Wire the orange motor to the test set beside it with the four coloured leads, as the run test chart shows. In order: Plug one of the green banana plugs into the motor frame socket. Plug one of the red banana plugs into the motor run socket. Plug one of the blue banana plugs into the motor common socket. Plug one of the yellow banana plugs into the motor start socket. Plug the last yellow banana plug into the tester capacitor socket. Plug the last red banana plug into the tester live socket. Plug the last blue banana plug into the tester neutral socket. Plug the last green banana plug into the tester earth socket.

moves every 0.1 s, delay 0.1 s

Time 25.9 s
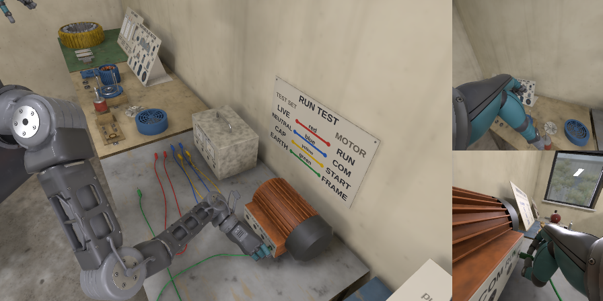C540 R528701364554584491544462419000t517537605i518558608m506545562r490543555e442639321 L312569532551586506475521406096t515512623i521394624m504394625r487393622e249606464

hold
R505498506501498499500
hold
hold
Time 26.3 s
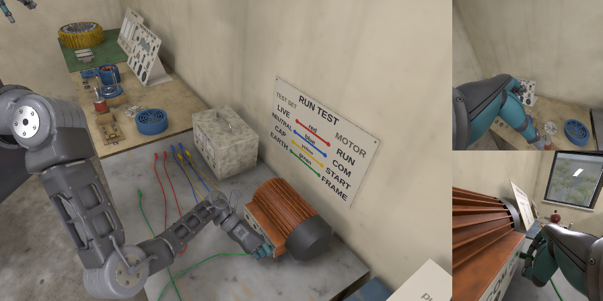C540 R529701365555583491545462419000t517537605i518558608m506545562r490543555e443638321 L312569533551586506475521406096t515512623i521394624m504394625r487393622e249606464

R502499503
R500500500500500500500
R498500499
R497500499
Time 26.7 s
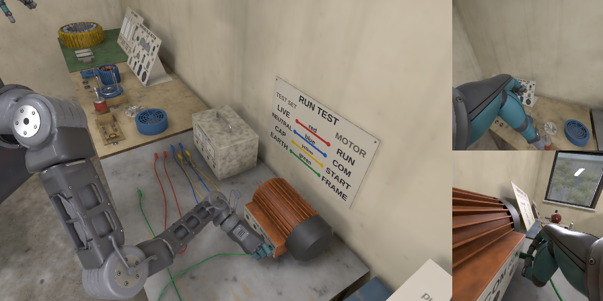C540 R529701364555583492545462419000t517537605i518558608m506545562r490543555e442638321 L312569533551586506475521406096t515512623i521394624m504394625r487393622e249606464

hold
hold
hold
R500501500t501511494i502489494
R501500501t500501500i500499500
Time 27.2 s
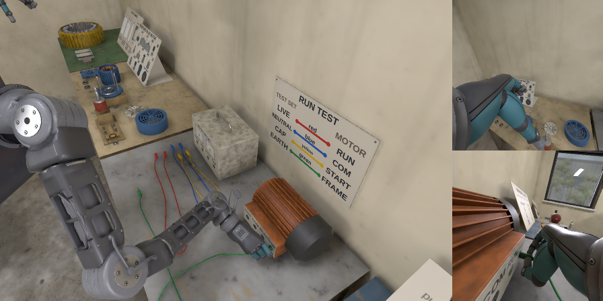C540 R529701364555583492545462419000t518537606i518558608m506545562r490543555e442638320 L312569533551586506475521406096t515512623i521394624m504394625r487393622e249606464

Rt500498500i500502500
Rt500495500i499504500
R500499501t500491501i499508499m500499503r500499503
R498496501i499507499m500499507r500498506
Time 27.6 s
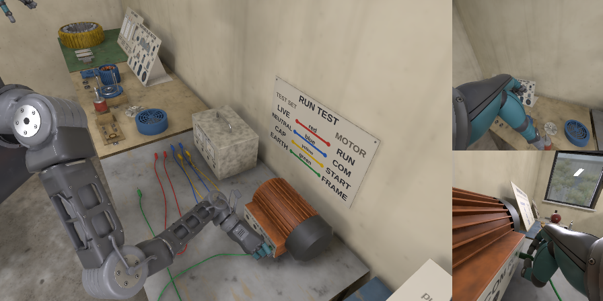C540 R529700364555583491545462419004t517534606i518560608m506545562r490543555e442638321 L312569533551586506475521406096t515512623i521394624m504394625r487393622e249606464

R493491501500499500500t500496500i500504499m500498507r500498507
R489486503m500500506r500499506
R480480509500497501500m500500505r500499504e496493489
R472475517501494501500i500499500r500500503e495491487
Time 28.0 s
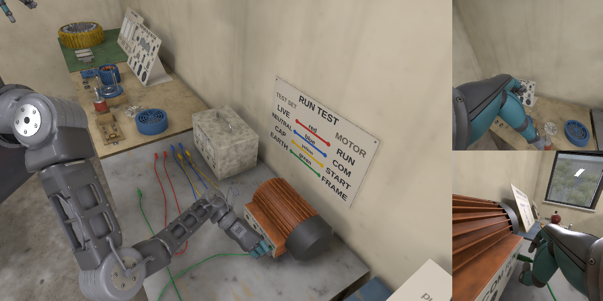C540 R526696366555583492546462419013t517527606i518567607m506543571r490541564e440637318 L312569533551586506475521406096t515512623i521394624m504394625r487393622e249606464

R466476525501491502500e495492488
R463480531501488504500m500500501e496495492
R463484537501486504500e499496495
R463487539501485504500e501497498
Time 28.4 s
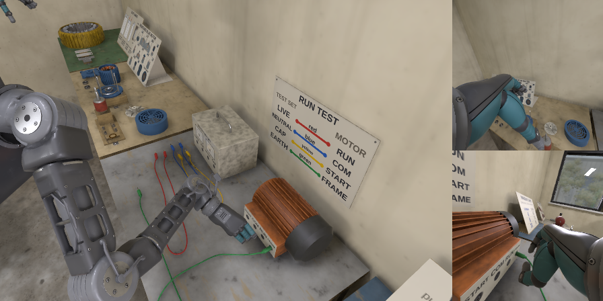C540 R514688375552585500556465425012t517527606i518566607m506543573r490541566e439635314 L312569533551586506475521406096t515512623i521394624m504394625r487393622e249606464

R463490540501485504500e503500502
R463492540502485505500e505502504
R464494540502485505500e506503506
R464495540502484505500e506504509
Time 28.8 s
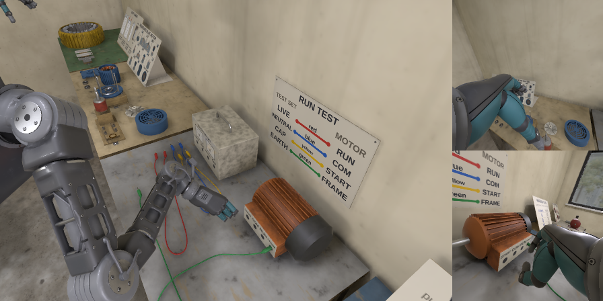C540 R498683392546588511573470438012t517527606i518566607m506543574r490541566e440634315 L312569533551586506475521406096t515512623i521394624m504394625r487393622e249606464

R464497541501484504500e507506511
R463498541502484505500e507508514
R464498540502484505500e506509516
R464498540502484505500e506510518
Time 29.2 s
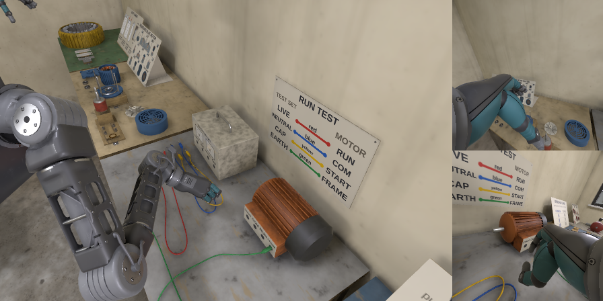C540 R483682409537590523586476455012t517527606i518566607m506543574r490541566e443637319 L312569533551586506475521406096t515512623i521394624m504394625r487393622e249606464

R464499541502484505500e505512520
R463501541502484505500e503512522
R463502541501484505500e502513523
R464504540501484505500e501513525
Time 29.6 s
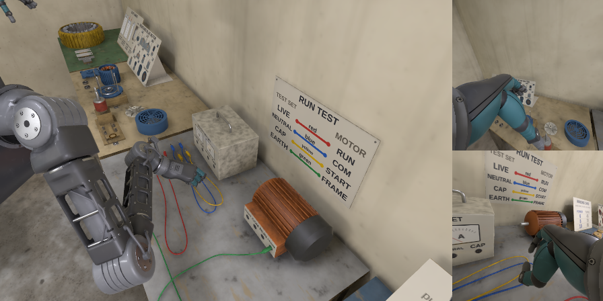C540 R466682429523592533596484478012t517527606i518566607m506543574r490541566e445643330 L312569533551586506475521406096t515512623i521394624m504394625r487393622e249606464

R465506541502484505500e499513525
R465508541502485505500e498512525
R465511540502485505500e496512526
R465513540502485505500e495512526
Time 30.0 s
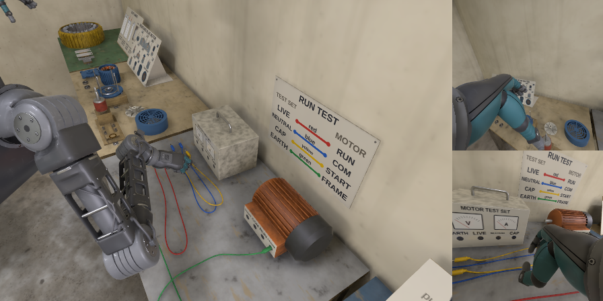C540 R451685446509592538600491499012t517527606i518566607m506543574r490541566e444648341 L312569533551586506475521406096t515512623i521394624m504394625r487393622e249606464

R465515539502485504500e495511526
R467517539502485504500
R470518535501486504500
R474517530501488504500
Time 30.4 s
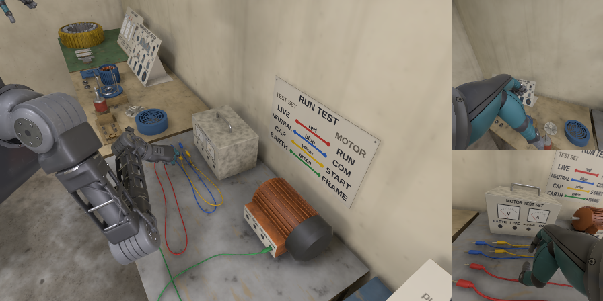C540 R438690460497591540598496517012t517527606i518566607m506543574r490541566e442652349 L312569533551586506475521406096t515512623i521394624m504394625r487393622e249606464

R480514523501491503500
R486511517501494502500
R492506509501497501500
hold
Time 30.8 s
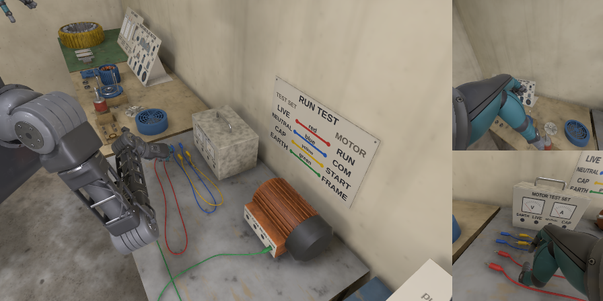C540 R429696471488591540595500531012t517527606i518566607m506543574r490541566e439654357 L312569533551586506475521406096t515512623i521394624m504394625r487393622e249606464

hold
hold
hold
hold
R501500500
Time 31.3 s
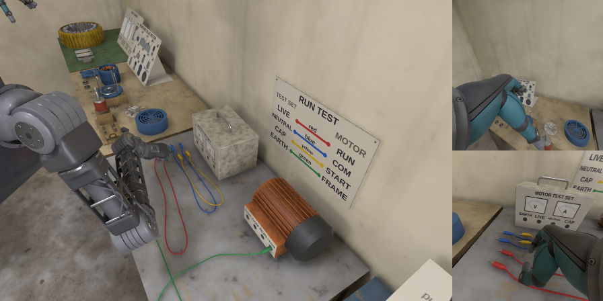C540 R428697471487590541595500531012t517527606i518566607m506543574r490541566e439654357 L312569533551586506475521406096t515512623i521394624m504394625r487393622e249606464

hold
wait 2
R492503509
R484507519500500501500e489506521
R477513527500501501500e483507528
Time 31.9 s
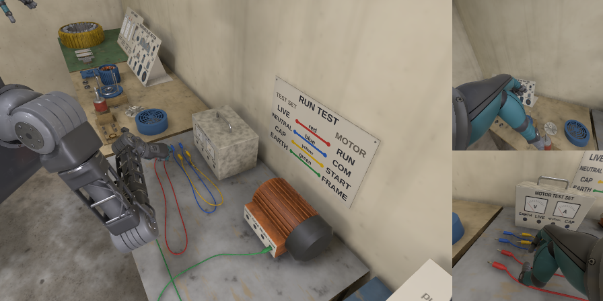C540 R428697472487591541595499531012t517527606i518566607m506543574r490541566e438655358 L312569533551586506475521406096t515512623i521394624m504394625r487393622e249606464

R478518527
R483520521500501500500
R490519514
R496516507
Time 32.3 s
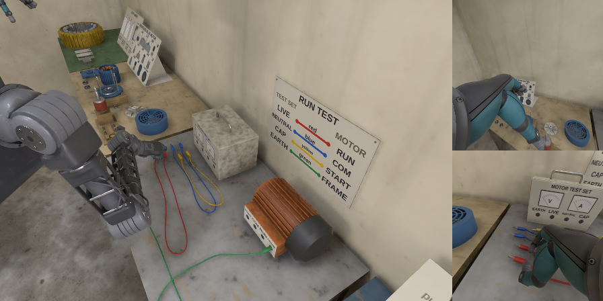C540 R419705483487590541596500529012t517527606i518566607m506543574r490541566e430658370 L312569533551586506475521406096t515512623i521394624m504394625r487393622e249606464

R500512502
R502509500
R504507500
R505506501
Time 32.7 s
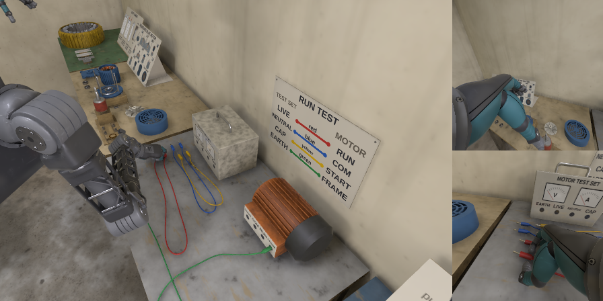C540 R419709485487590541596500530012t517527606i518566607m506543574r490541566e429658371 L312569533551586506475521406096t515512623i521394624m504394625r487393622e249606464

R504505502
R502504501
hold
Ri500500501
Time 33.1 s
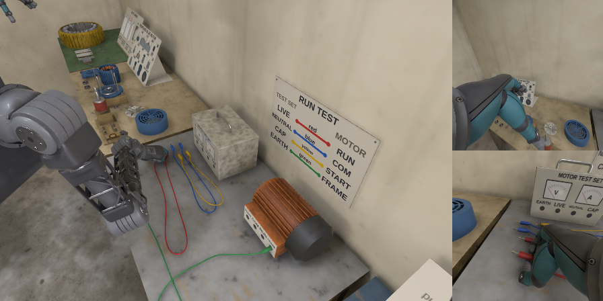C540 R420711485487590541596500530012t517528606i518566607m506543574r490541566e430658371 L312569533551586506475521406096t515512623i521394624m504394625r487393622e249606464

Rt500500501
Rt500502501
R501502500t500504499i500496498m500500499r500500499
R502502500t500509497i501492496m500500497r500500497
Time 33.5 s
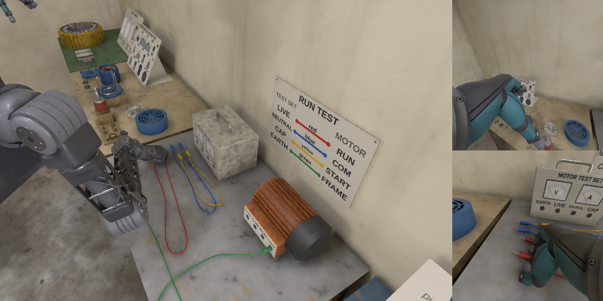C540 R420711485487590541596500530010t518529606i518565607m506543574r490541566e430658371 L312569533551586506475521406096t515512623i521394624m504394625r487393622e249606464

Rt501511496i502490496
R502501500i501492497m500500497r500500497
Rt500504499i500496499m500500497r500500497
Rt500501500i500498500m500500497
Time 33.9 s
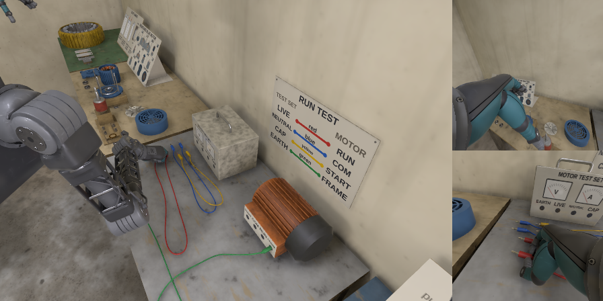C540 R421711485487590541596500530001t518535604i519559605m506543570r490541562e430658371 L312569533551586506475521406096t515512623i521394624m504394625r487393622e249606464

Rt500500501i500500501m500500497r500501497
R500498500m500500497
R500495500t500502500i500498500m500500497r500501497
R500490500t500501499i500499499m500500497
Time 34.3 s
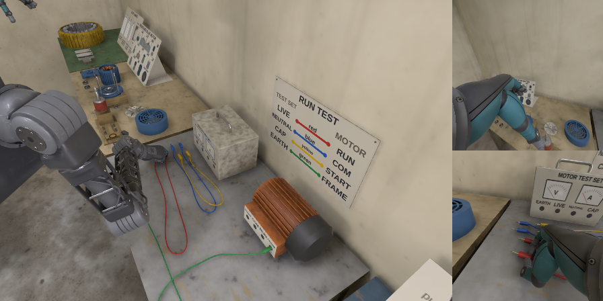C540 R421711485487590541596500530002t518535605i518559606m507543566r490542559e430658371 L312569533551586506475521406096t515512623i521394624m504394625r487393622e249606464

R500484500t500503499i501496499m500501498r500501498
R500485500t500504499r500501498e505499501
R500492500m500501499
Rm500501499
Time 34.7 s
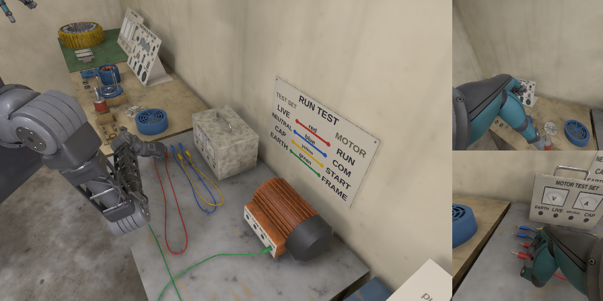C540 R421705485487590541596500530001t518535605i519558607m507544563r490543556e431657371 L312569533551586506475521406096t515512623i521394624m504394625r487393622e249606464

Ri500496499
hold
Rt500504498
R501499499
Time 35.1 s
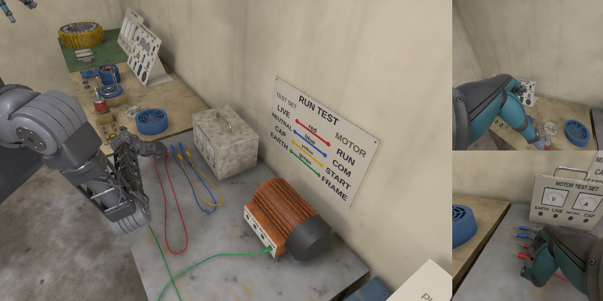C540 R421705485487590541596500530001t518535606i518558607m507545563r490543555e431657371 L312569533551586506475521406096t515512623i521394624m504394625r487393622e249606464

R505493493500503499500
R511487484499506498500
R519481472499509497500
R525478463499512497500
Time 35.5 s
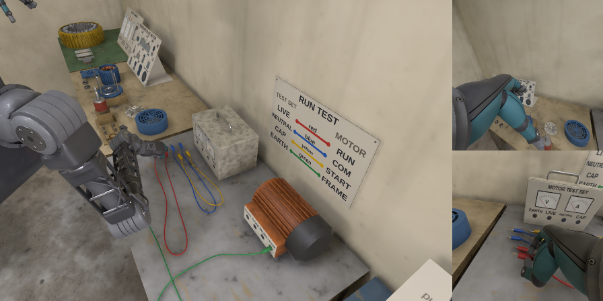C540 R425701479492591541597498523001t518535606i518558607m507545563r490543555e432657366 L312569533551586506475521406096t515512623i521394624m504394625r487393622e249606464

R528480457499514496500t501506498i501494497
R529483456498515496500t501507497e508495470
R530487455498515496500t501508497i502492496e509493471
R531490455498515495500t501509496i502491495
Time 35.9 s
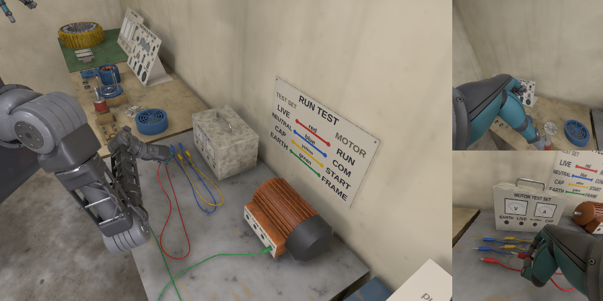C540 R437693461505592540600494503001t518536606i519558607m507545563r490543555e435655354 L312569533551586506475521406096t515512623i521394624m504394625r487393622e249606464

R531494454498515495500t501510495i502490494
R530496455499516495500
R531498455499516495500e504490471
R531499455498516495500e504489472
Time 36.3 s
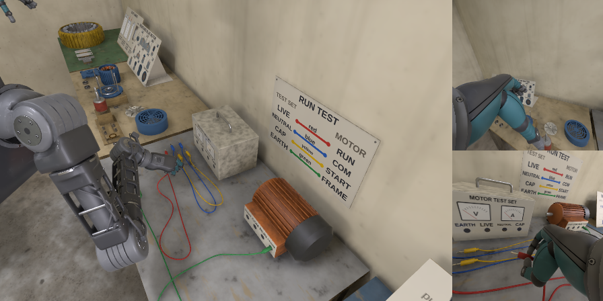C540 R449691445517592536598488484001t518536606i519558607m507545563r490543555e436653344 L312569533551586506475521406096t515512623i521394624m504394625r487393622e249606464

R531499455498515496500e503488473
R531500455498515496500e501487473
R531501454498515496500t501508496i502491495e501487473
R531501455498515495500t501507497i501492496e500487475
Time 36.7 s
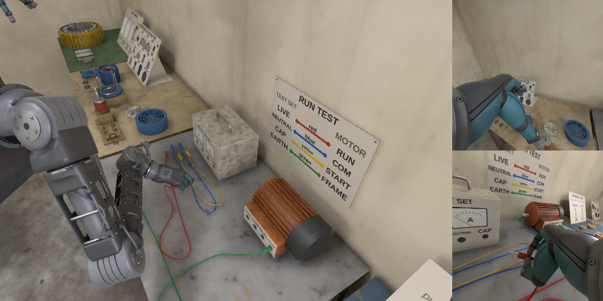C540 R463691423531591528590481462001t518536606i519558607m507545563r490543555e437646330 L312569533551586506475521406096t515512623i521394624m504394625r487393622e249606464

R531502455498514495500t501506497i501493496e498486476
R531502455499514495500t500505498i500494497e497486477
R531503455499514496500t500504498i500495497e497486479
R531503455498514496500e496487481
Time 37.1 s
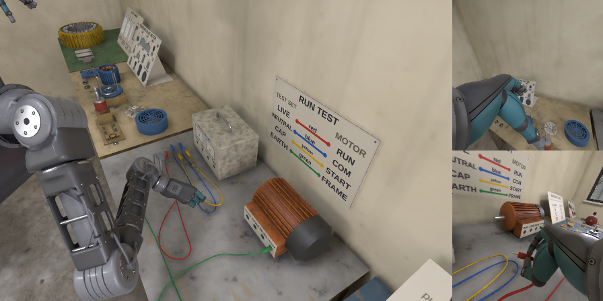C540 R476692404541589519580475445001t518536606i518558607m507545563r490543555e436640320 L312569533551586506475521406096t515512623i521394624m504394625r487393622e249606464

R532503456498514496500i501495497e495488483
R532504456498514496500e494490485
R533505456499515496500e495492488
R534506458499515496500e496494492
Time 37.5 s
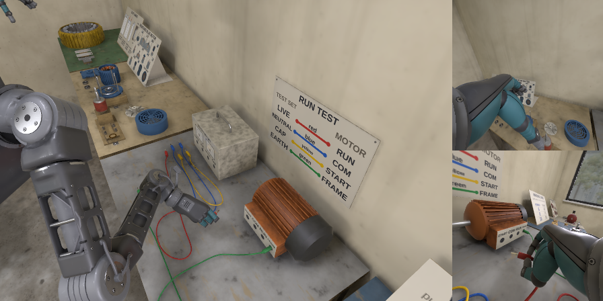C540 R490693385549587508566469431001t518535606i518558607m507545563r490543555e434636313 L312569533551586506475521406096t515512623i521394624m504394625r487393622e249606464

R537507461498515495500e498498497
R540509465498514496500e501502503
R540510475499513496500t501506497i501494496e505507510
R537511485499511497500t501507497i502493496e509511516
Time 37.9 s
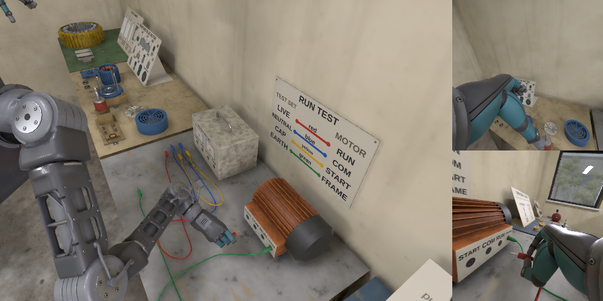C540 R504696371554584497551465421001t518535606i518558607m507545563r490543555e434635313 L312569533551586506475521406096t515512623i521394624m504394625r487393622e249606464

R530510496499509497500t501508496i502492495e511512519
R522509502499506498500t501509496i502491495
R513505503t501510495i501490494
Rt501507497i501493496
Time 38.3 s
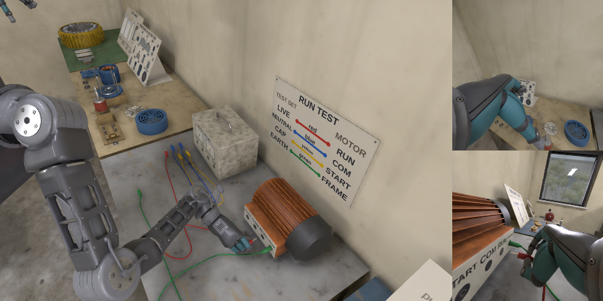C540 R515700369556582490541462417001t518536606i519558607m507545563r490543555e438640320 L312569533551586506475521406096t515512623i521394624m504394625r487393622e249606464

Rt500504498i500495497
hold
Ri501495497
hold
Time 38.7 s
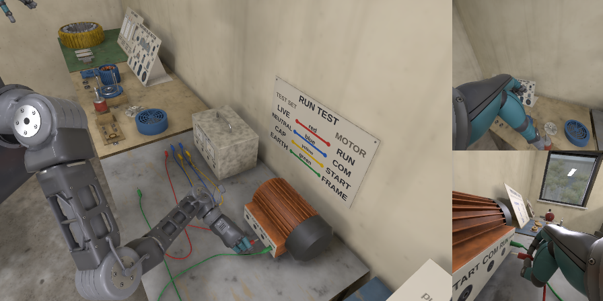C540 R515700369556582490541462417001t518535606i518558607m507545563r490543555e438640321 L312569533551586506475521406096t515512623i521394624m504394625r487393622e249606464

R501500501500500501500
R504501503500499502500
R508501505
R509500505
